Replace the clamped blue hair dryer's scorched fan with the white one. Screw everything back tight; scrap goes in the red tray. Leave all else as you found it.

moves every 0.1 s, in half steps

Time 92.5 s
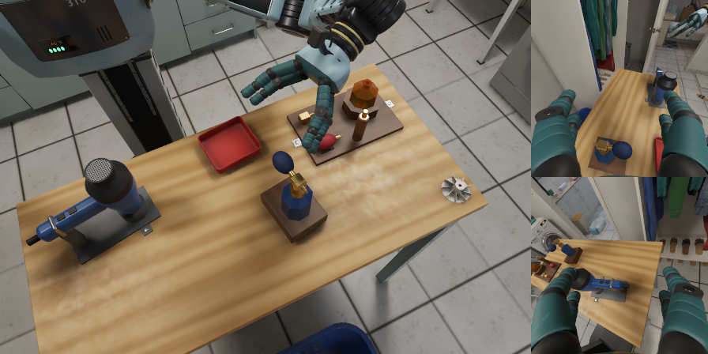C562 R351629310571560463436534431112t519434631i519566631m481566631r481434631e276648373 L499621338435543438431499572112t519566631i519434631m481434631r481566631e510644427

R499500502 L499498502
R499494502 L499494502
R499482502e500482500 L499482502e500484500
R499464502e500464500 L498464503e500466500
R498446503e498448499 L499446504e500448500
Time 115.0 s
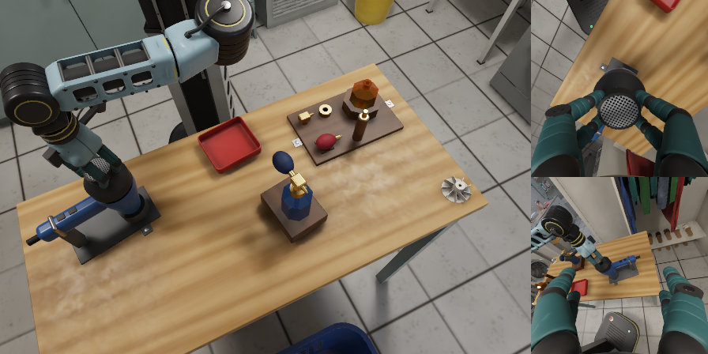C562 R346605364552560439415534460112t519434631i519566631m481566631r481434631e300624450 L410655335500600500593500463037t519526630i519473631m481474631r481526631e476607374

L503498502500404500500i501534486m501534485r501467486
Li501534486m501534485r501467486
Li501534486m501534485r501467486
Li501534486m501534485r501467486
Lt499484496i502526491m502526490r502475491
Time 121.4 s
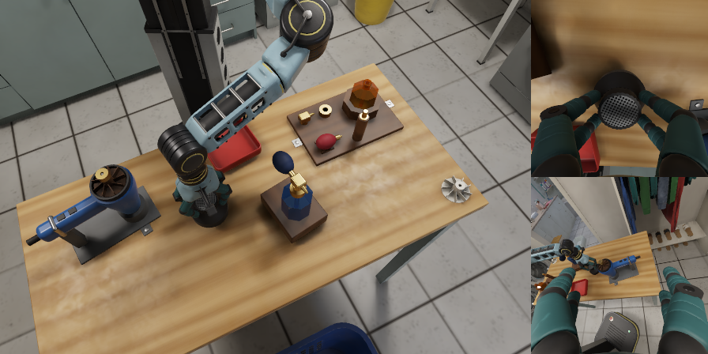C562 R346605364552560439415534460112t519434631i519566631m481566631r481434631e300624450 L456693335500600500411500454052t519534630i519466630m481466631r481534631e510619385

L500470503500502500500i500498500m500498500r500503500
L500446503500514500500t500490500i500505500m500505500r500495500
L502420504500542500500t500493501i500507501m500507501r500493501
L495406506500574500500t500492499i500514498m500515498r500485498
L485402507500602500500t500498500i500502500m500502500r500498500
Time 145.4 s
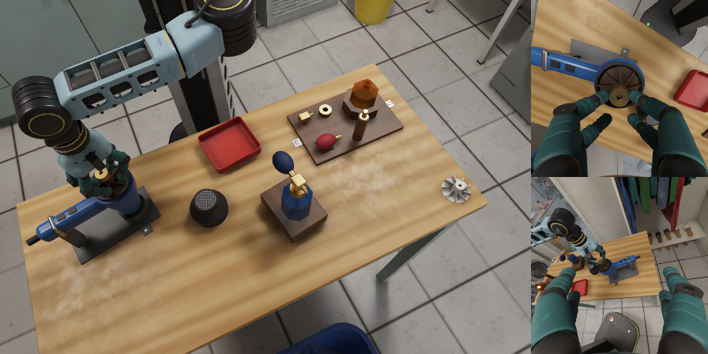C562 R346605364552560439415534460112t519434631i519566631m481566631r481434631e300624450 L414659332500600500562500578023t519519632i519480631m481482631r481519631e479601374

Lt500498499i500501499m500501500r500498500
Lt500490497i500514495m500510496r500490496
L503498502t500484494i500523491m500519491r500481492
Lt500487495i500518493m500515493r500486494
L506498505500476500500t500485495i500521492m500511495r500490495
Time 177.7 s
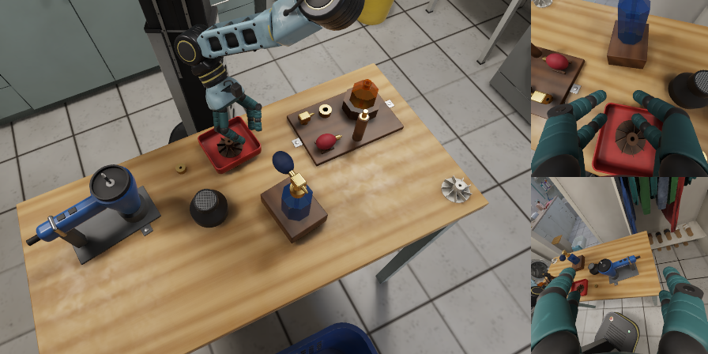C562 R346605364552559439415534460112t519434631i519566631m481566631r481434631e300624450 L481682374543577452426499433034t519525631i519475631m481475631r481526631e524603390

L650458478498490499500e637474669
L651466476497486498500e618500692
L655468474496484495500e585508690
L659470472496484492500
L661470469494482491500
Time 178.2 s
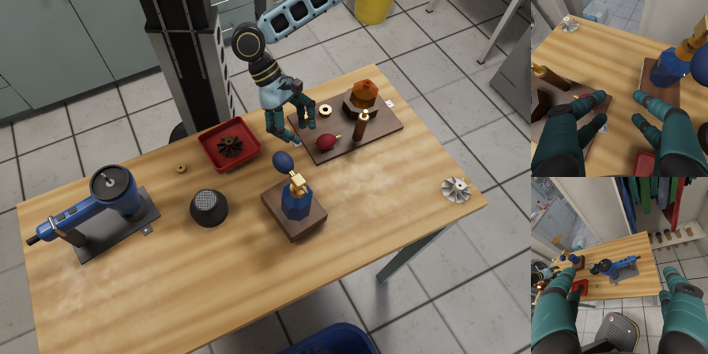C562 R346605364552559439415534460112t519434631i519566631m481566631r481434631e300624450 L512674368547576455432499427034t519525631i519475631m481474631r481526631e547600426

L659472465493482493500
L657474464495482494500
L657476464495482494500
L657480464495480494500
L657488464495480494500
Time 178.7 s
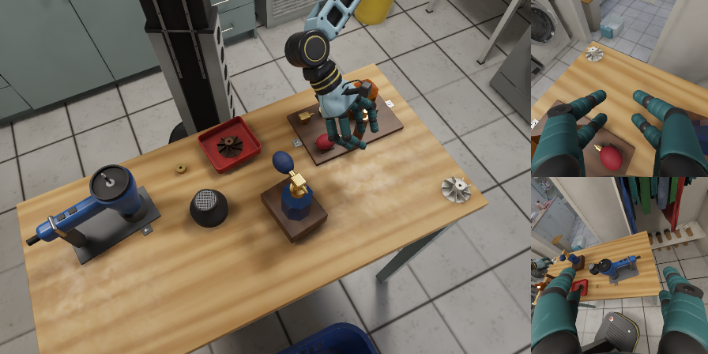C562 R346605364552560439415534460112t519434631i519566631m481566631r481434631e300624450 L545669360556573460442500419034t519525631i519475631m481474631r481526631e549599444

L657498464495480494500
L656508465496480492500
L653518466496482492500
L650530468497482493500
L644538469496484495500
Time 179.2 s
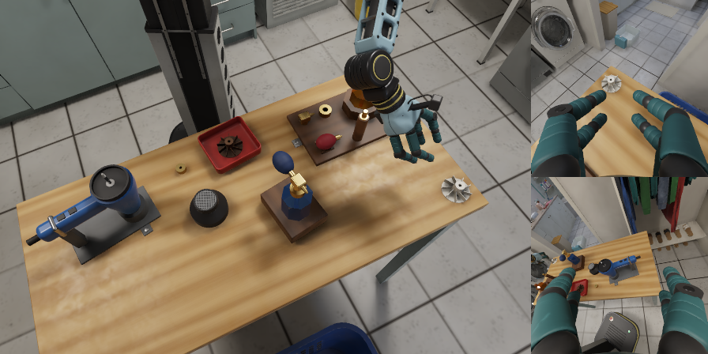C562 R346605364552560439415534460112t519434631i519566631m481566631r481434631e300624450 L578672353564569467453500411034t519525631i519475631m481474631r481526631e549598439

L627548471496486495500
L609554473496488495500
L585556475
L565550478
L539534487498498499500
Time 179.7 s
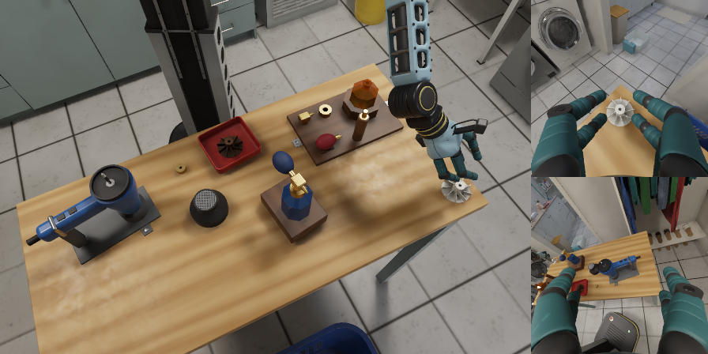C562 R346605364552560439415534461112t519434631i519566631m481566631r481434631e300624450 L600683348568567471460500408034t519525631i519475631m481474631r481526631e546601424

L517516493
hold
hold
hold
hold
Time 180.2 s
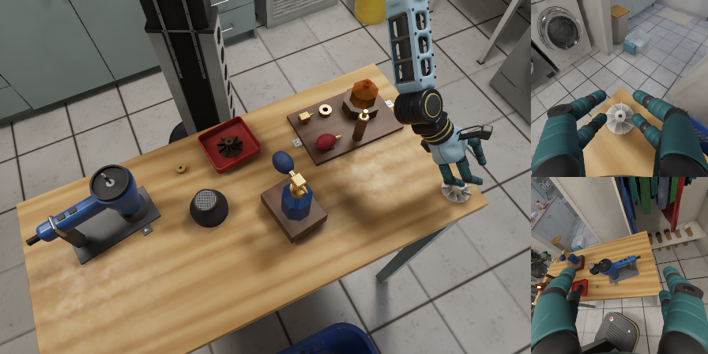C562 R346605364552560439415534460112t519434631i519566631m481566631r481434631e300624450 L603685347568567471461500408034t519525631i519475631m481474631r481526631e545602421

hold
hold
hold
L496498502
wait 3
L510516497e492506474
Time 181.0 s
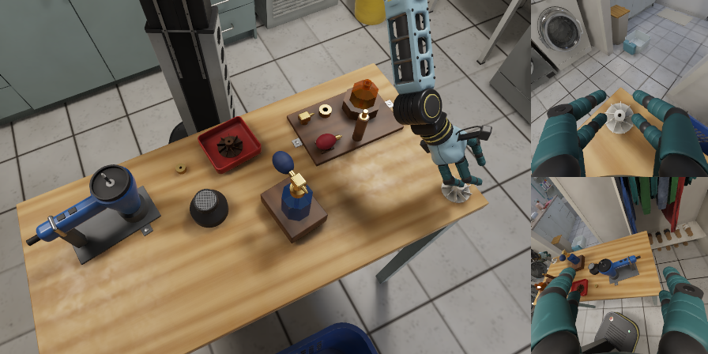C562 R346605364552560439415534460112t519434631i519566631m481566631r481434631e300624450 L603685347568567471461500408034t519525631i519475631m481474631r481526631e545602421

L519532491e482514457
L519548491
L510552493
L502550497
L500540500t500494500i500505500m500507500r500493500
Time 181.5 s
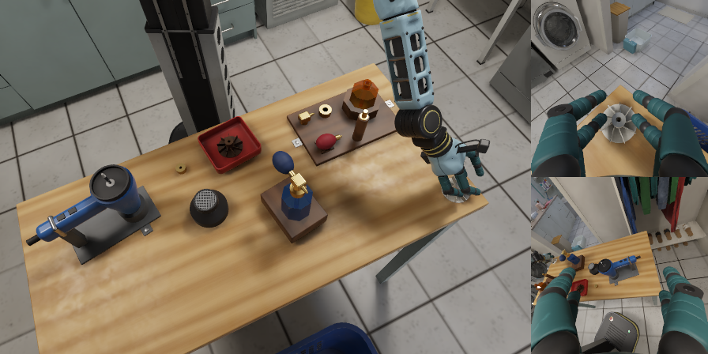C562 R346605363552560439415534461112t519434631i519566631m481566631r481434631e300624450 L605695345568567471461500408033t519525631i519475631m481475631r481525631e541607413

L498524503t500488500i500511500m500513500r500488500
Li500511501r500489500
Lt500497499i500505499m500506498r500494498
L499500502t500496498i500507497m500509496r500490496
Lt500495497i500510495m500513494r500486494
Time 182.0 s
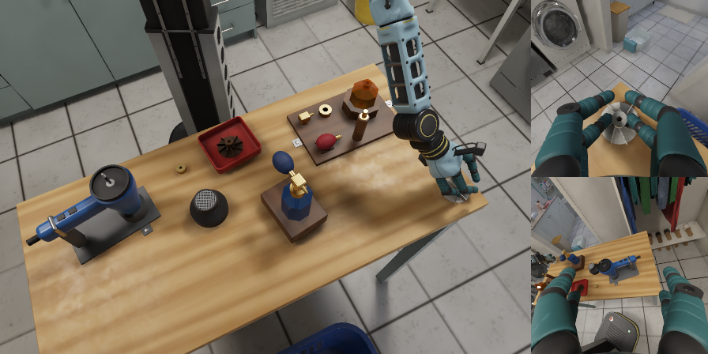C562 R346605364552560439415534460112t519434631i519566631m481566631r481434631e300624450 L605697345568567471461500408010t519513630i519487629m481484631r481517631e540609411

Lr500487495
Li500505498
hold
hold
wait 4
L499476502
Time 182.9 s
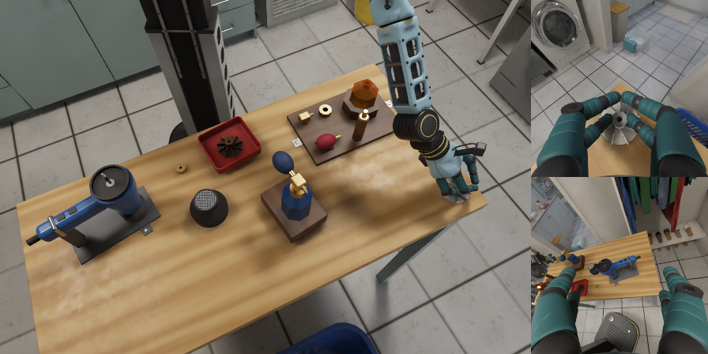C562 R346605364552560439415534460112t519434631i519566631m481566631r481434631e300624450 L605697345568567471461500408000t519510628i519494627m481484631r481517631e540609411

L499448502500502500500
L499416502500508500500
L500390503500514500500
L499368504498522499500
L498352503498526499500
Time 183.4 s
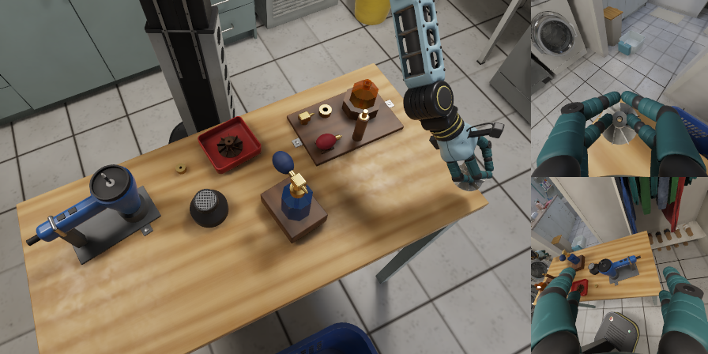C562 R346605364552560439415534460112t519434631i519566631m481566631r481434631e300624450 L605678345566567466453500412000t519510628i519494627m481484630r481517631e546601422

L487344501498530499500
L468346499500532500500
L435364497500534500500
L402388496500536500500e500504582
L371420493498536499500
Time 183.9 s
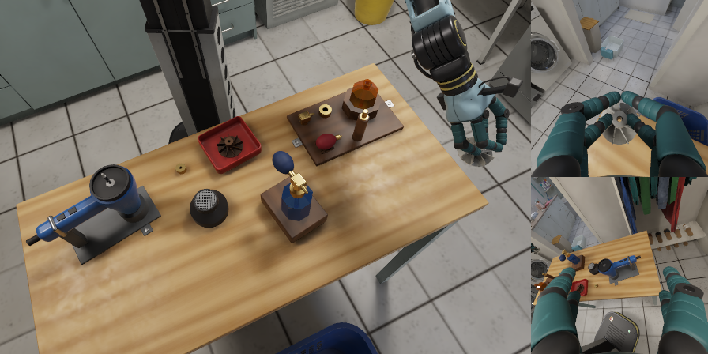C562 R346605364552560439415534460112t519434631i519566631m481566631r481434631e300624450 L594650344556567451434500425000t519510628i519494627m481484630r481517631e549597443

L353450492500538500500
L343472492500538500500
L340484493500538500500
L337488493499538502500e497506518
L337490493499540502500
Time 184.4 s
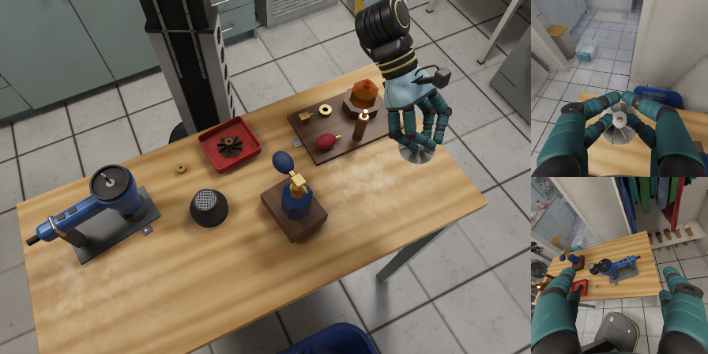C562 R346605364552560439415534461112t519434631i519566631m481566631r481434631e300624450 L561645341542566438417500444000t519510628i519494627m481484630r481517631e548598451

L335490492500542503500
L337492493502542501500
L334492493502542501500
L334492493502540501500
L334490493500540503500
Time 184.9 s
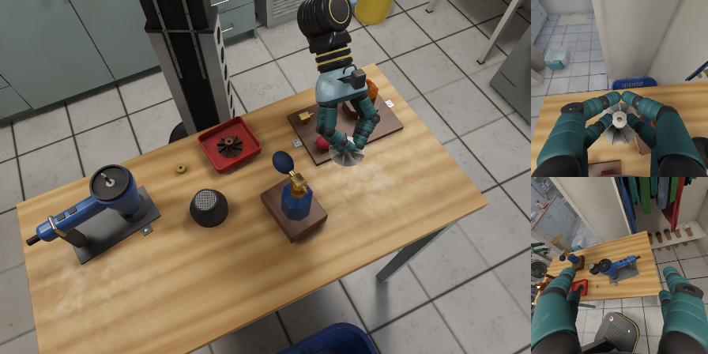C562 R346605364552560439415534461112t519434631i519566631m481566631r481434631e300624450 L527643339523567429405501470000t519510628i519494627m481484630r481517631e548598447

L337490493500542503500
L337490493499542502500
L336490495500542500500
L336492495500540500500
L336490495502540501500
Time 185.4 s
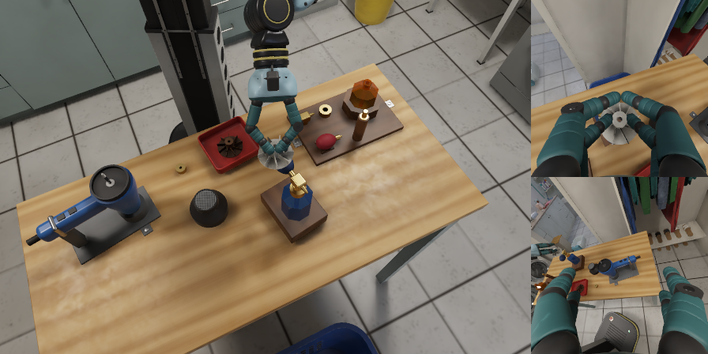C562 R346605364552560439415534461112t519434631i519566631m481566631r481434631e300624450 L493641337502567426400501498000t519510628i519494627m481484630r481517631e548596432

Re500500500 L337490493500540503500e473486391
L339490494500540503500e462484386
L341490494500538500500e453480384
L340490495500538500500e439480384
L339490494499538502500
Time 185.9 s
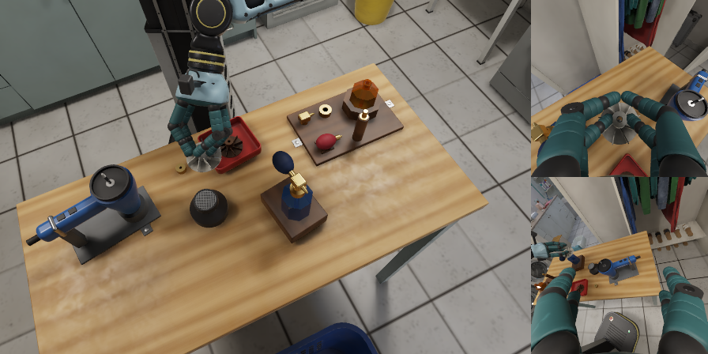C562 R346605364552560439415534461112t519434631i519566631m481566631r481434631e300624450 L459639335482567428403501525000t519510628i519494627m481484630r481517631e540593408

L339490494499536502500
L339488494499536502500
L340490495499534502500e402488407
L348496496499532502500e397490418
L359504497499528502500
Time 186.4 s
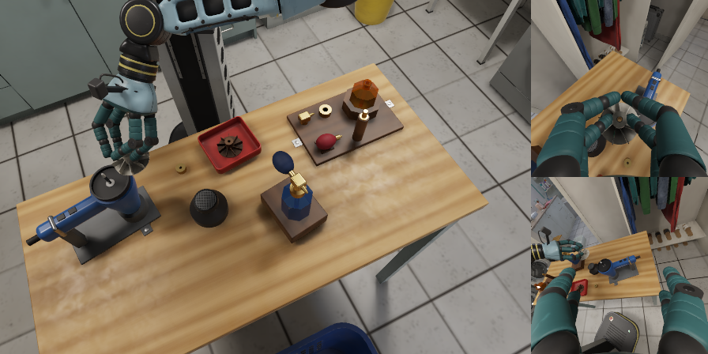C562 R346605364552560439415534461112t519434631i519566631m481566631r481434631e300624450 L425638333465567435412501548000t519510628i519494627m481484630r481517631e521591387

L379518496499524502500
L405532498499520502500
L438544500500516503500
L470548500
L492536501499506502500
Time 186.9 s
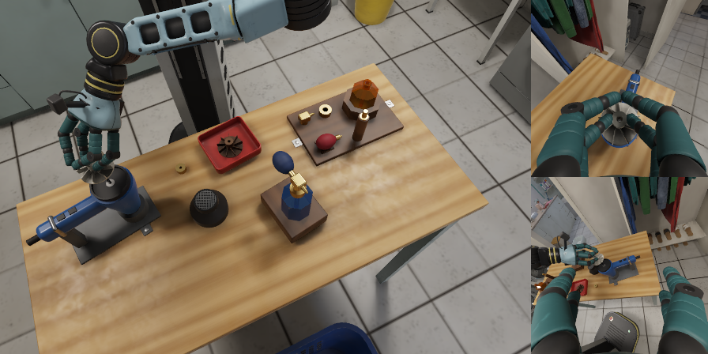C562 R346605364552560439415534461112t519434631i519566631m481566631r481434631e300624450 L409645333457567439418500558000t519510628i519494627m481484630r481517631e507594379

hold
L502506501
L502502501500500500500
L502500501
hold
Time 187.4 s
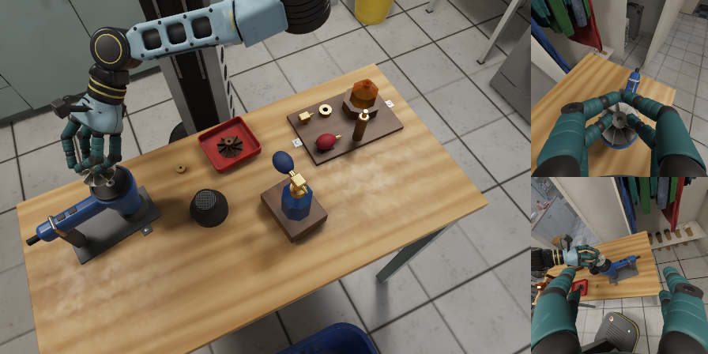C562 R346605364552560439415534461112t519434631i519566631m481566631r481434631e300624450 L409647333457567440419500558000t519510628i519494627m481484630r481517631e507596379

hold
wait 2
L506498502
hold
L506498502
hold
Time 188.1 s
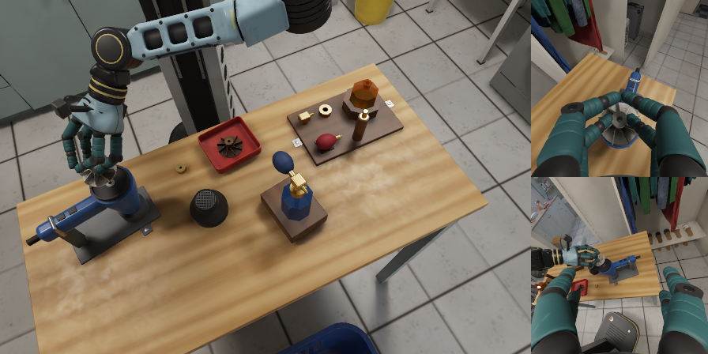C562 R346605364552560439415534460112t519434631i519566631m481566631r481434631e300624450 L409647333457567440419500558000t519510628i519494627m481484630r481517631e507595379

hold
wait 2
L502502501
L500506503
L500510503
L500512503
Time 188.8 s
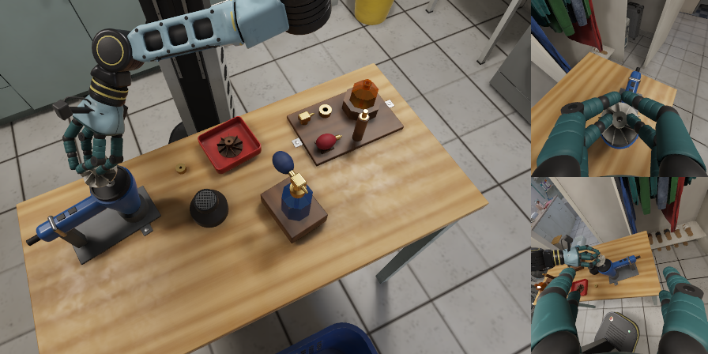C562 R346605364552560439415534460112t519434631i519566631m481566631r481434631e300624450 L409648333457567440419500558000t519510628i519494627m481484630r481517631e507596379

L502514501
L503514502
L503512502
L503512502
L503512502
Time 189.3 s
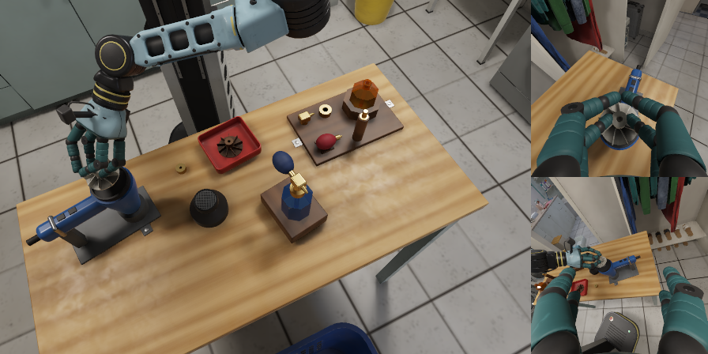C562 R346605364552560439415534460112t519434631i519566631m481566631r481434631e300624450 L409651333457567440419500558000t519510628i519494627m481484630r481517631e507598379

L503512502
L503512502
L503512502
L502514501
L502514501
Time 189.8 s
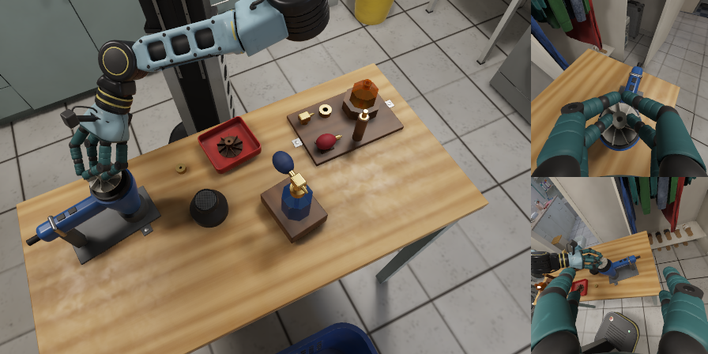C562 R346605364552560439415534460112t519434631i519566631m481566631r481434631e300624450 L409654333457567440419500558000t519510628i519494627m481484630r481517631e507599379

L503512502
L503512502
L503512502
L503512502
L503512502e494500498
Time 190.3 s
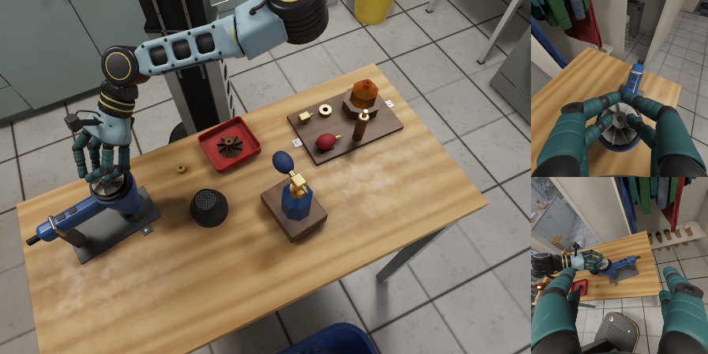C562 R346605364552560439415534460112t519434631i519566631m481566631r481434631e300624450 L409656333457567440419500558000t519510628i519494627m481484630r481517631e506601379

L503512502
L502512501
L502512501
L503508502
L503504502
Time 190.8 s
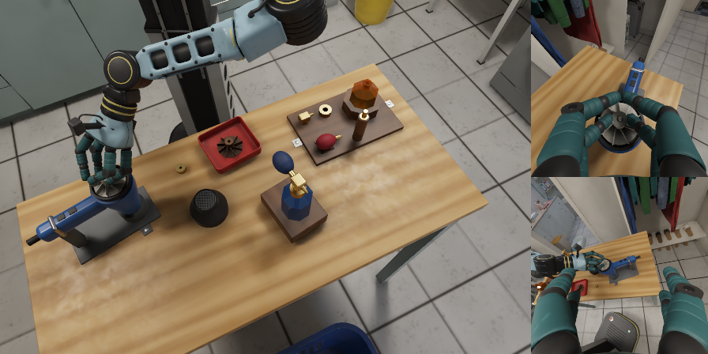C562 R346605364552560439415534460112t519434631i519566631m481566631r481434631e300624450 L409659333457567440419500558000t519510628i519494627m481484630r481517631e506602379

hold
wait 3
Lt500501500i500499500m500510496r500488495
Lt500506501i500493502m500504498r500495497
Lt500512503i500485504m500495500r500504500
Lt500514503i500482504m500490501r500508500
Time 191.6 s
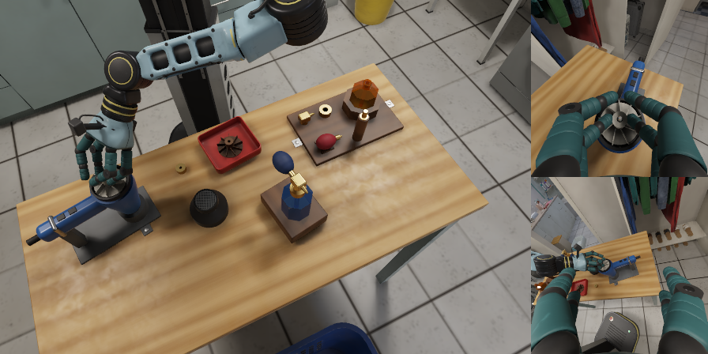C562 R346605364552560439415534460112t519434631i519566631m481566631r481434631e300624450 L409659333457567440419500558011t519516629i519488628m481483630r481518630e506602379

Lm500490501r500509501
Lr500506500
Lm500497500
L500496503
L500478503
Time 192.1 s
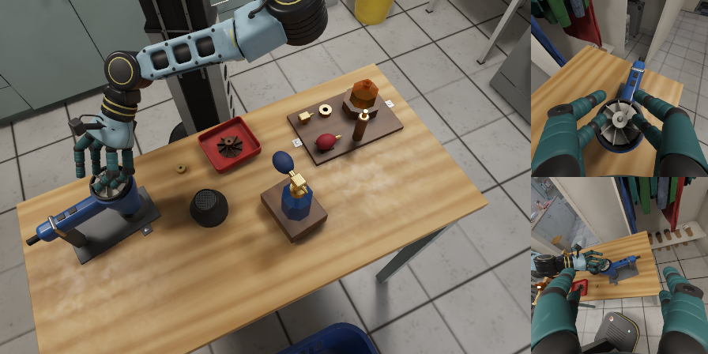C562 R346605364552560439415534460112t519434631i519566631m481566631r481434631e300624450 L409659333457567440419500558034t519525631i519475631m481474631r481526631e506602379

L504458505503498502500t500501500
L518450523515484511500
L532456545532466521500
L546474570551442532500
L554492586565424537500e536512519
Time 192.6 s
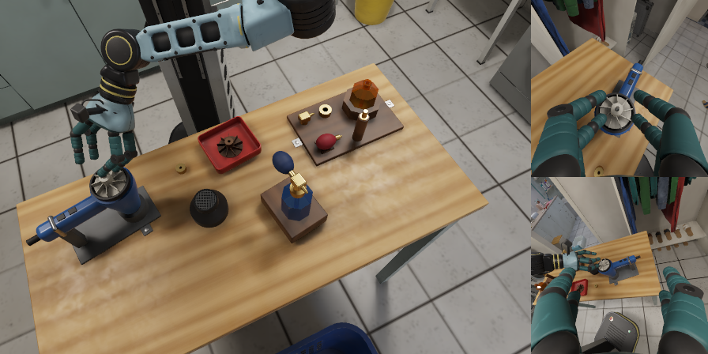C562 R346605364552559439415534460112t519434631i519566631m481566631r481434631e300624450 L413651338459571443412484544035t519526631i519475631m481474631r481526631e510599380

L559506589572410540500e535522520
L555514587573402538500e527522517
L552520578571396534500e519526514
L548528570568394529500e512528511
L545540560564390524500e506534509
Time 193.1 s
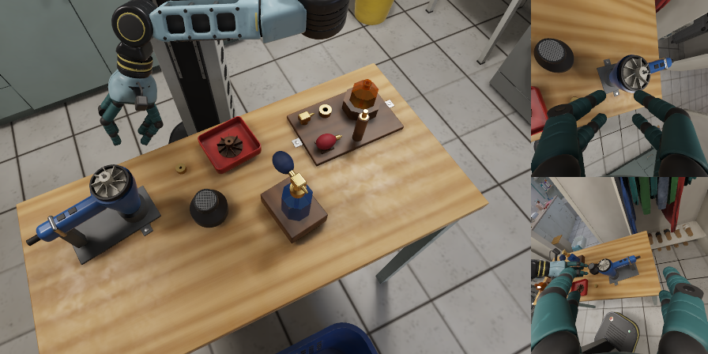C562 R346605364552560439415534460112t519434631i519566631m481566631r481434631e300624450 L424654356471587459417456465035t519526631i519474631m481474631r481526631e516604384

L538554550561388522500e500540507
L531570535557384517500e488546503
L524584522553382512500e480552500
L515594506550380506500e465556497
L509604494546380501500e458560497
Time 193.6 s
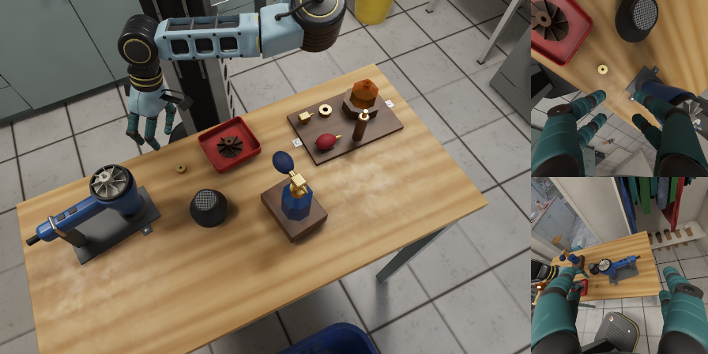C562 R346605364552560439415534461112t519434631i519566631m481566631r481434631e300624450 L430669362485597479480477405035t519526631i519474631m481474631r481526631e514614385

L507606487540386497500e451558496
L505606486533394492500
L507596487524410490500
L507582490519426491500
L504554495511454495500
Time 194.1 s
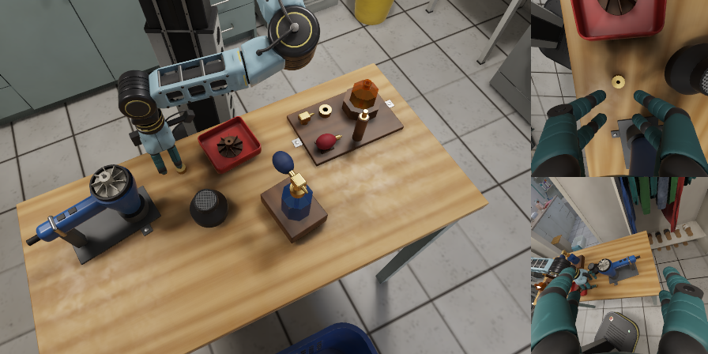C562 R346605364552560439415534461112t519434631i519566631m481566631r481434631e300624450 L432690360499600498550499413035t519526631i519474631m481474631r481526631e504625385

L503526500504476498500
hold
hold
hold
hold
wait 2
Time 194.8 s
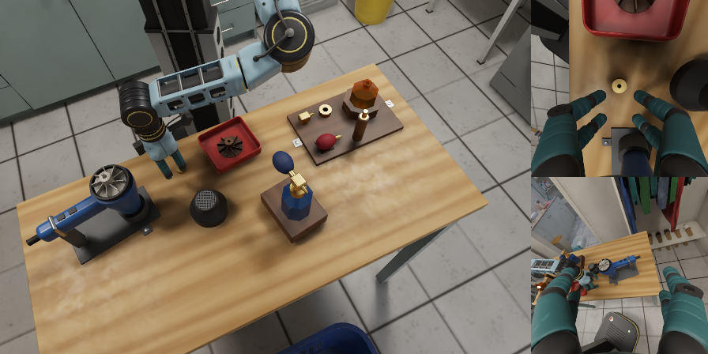C562 R346605364552560439415534460112t519434631i519566631m481566631r481434631e300624450 L432694360500600500559500419035t519526631i519474631m481474631r481526631e503626385

L503516500
L503532500
L502544501
L503544502
L502540501500500500500
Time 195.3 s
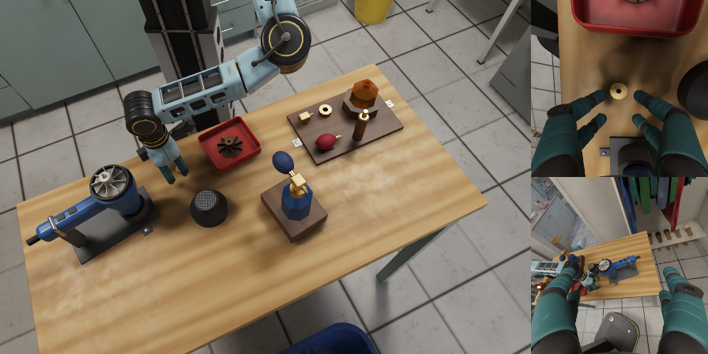C562 R346605364552560439415534461112t519434631i519566631m481566631r481434631e300624450 L432701359500600500559500419035t519526631i519474631m481474631r481526631e502629386

L503532502
L500520503
hold
hold
L503500502t500494500i500506500m500506500r500495500
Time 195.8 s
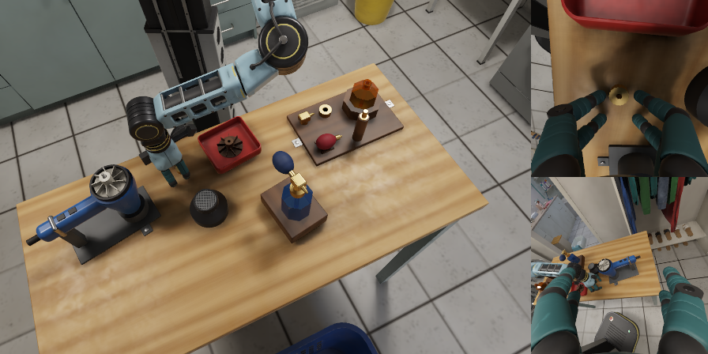C562 R346605364552560439415534460112t519434631i519566631m481566631r481434631e300624450 L432704359500600500559500419035t519526631i519475631m481474631r481526631e501630387

Lt500488500i500512500m500512500r500489500
Lt500488500i500512500m500512500r500489500
Lt500494500i500505500m500507500r500490500
Lt500500499i500500499m500505500r500496500
Lt500498499i500503499m500501500
Lt500491497i500512496m500509497r500493497
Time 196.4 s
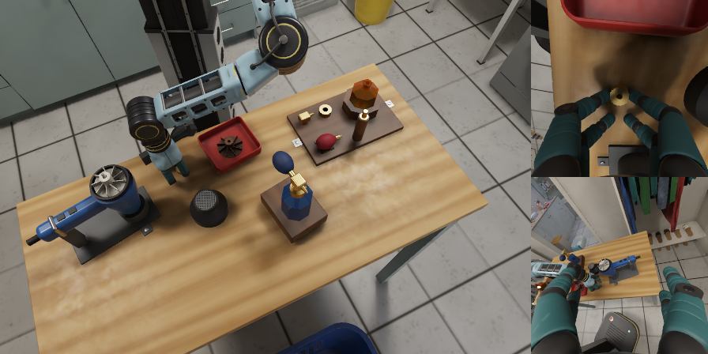C562 R346605364552560439415534460112t519434631i519566631m481566631r481434631e300624450 L432704359500600500558500419021t519519631i519481631m481487631r481514631e501630387

Lt500485495i500521492m500517492r500484493
Lt500481492i500527487m500521488r500479489
Li500527488m500515492r500485492
Lt500483493
hold
hold
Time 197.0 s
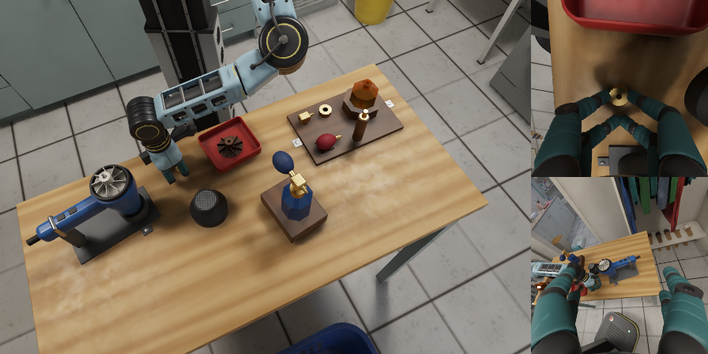C562 R346605364552560439415534460112t519434631i519566631m481566631r481434631e300624450 L432704359500600500559500419018t519516631i519482631m481495628r481506628e501630387

L502478501500498500500
L503454500500494500500
L503420500500484500500
L504398498500472500500
L505376496500460500500
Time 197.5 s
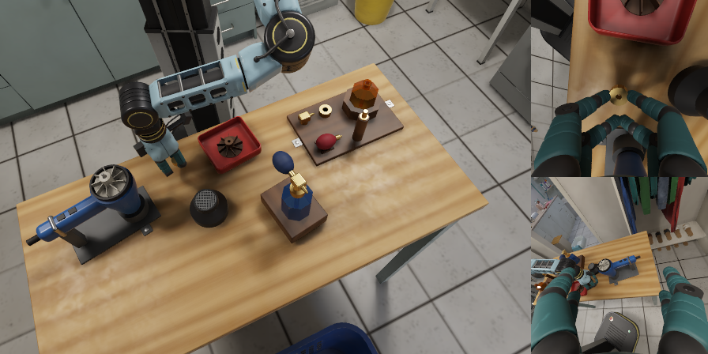C562 R346605364552560439415534460112t519434631i519566631m481566631r481434631e300624450 L432691359500600500567500426018t519516631i519482631m481495628r481506628e503627386

L508362496500450500500
L509352494500442500500
L507348490500436500500
L495350479501434498500e484444471
L480360463501434498500
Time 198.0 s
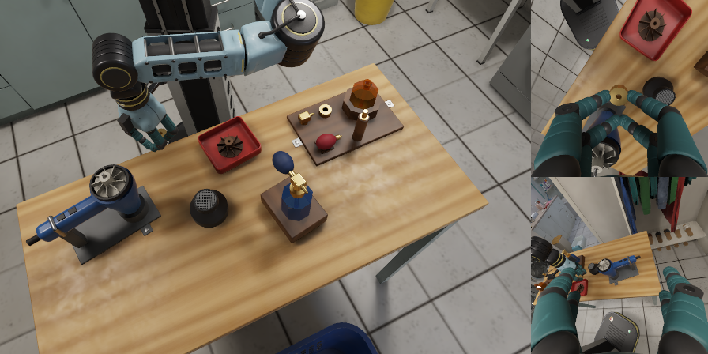C562 R346605364552560439415534460112t519434631i519566631m481566631r481434631e300624450 L432661356500600499592500460018t519516631i519482631m481495628r481506628e505618382

L456390438501434498500
L434426417500436500500
L422464406500442500500
L422488406499448502500
L431504418499456502500
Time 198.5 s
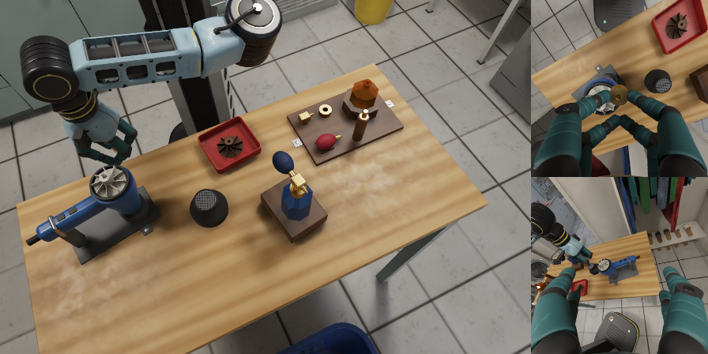C562 R346605363552560439415534461112t519434631i519566631m481566631r481434631e300624450 L419649339500600501600500501018t519516631i519482631m481495628r481506628e487609375

L442514431497464500500
L459524451497474500500
L475532470497484500500
L491526486
hold
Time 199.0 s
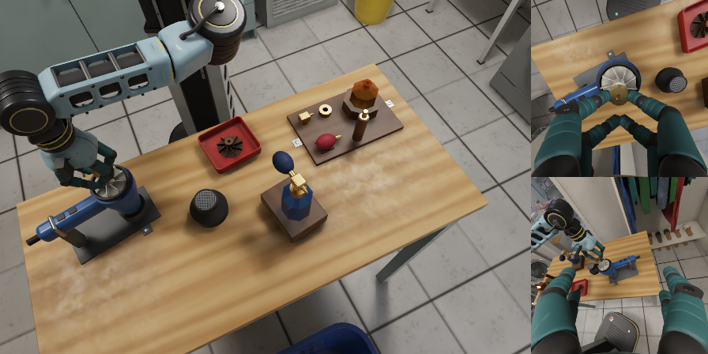C562 R346605364552560439415534461112t519434631i519566631m481566631r481434631e300624450 L411654330501600501599499516018t519516631i519482631m481495628r481506628e473607375

hold
L502502501497500500500
L502500501
hold
L503500502499500502500
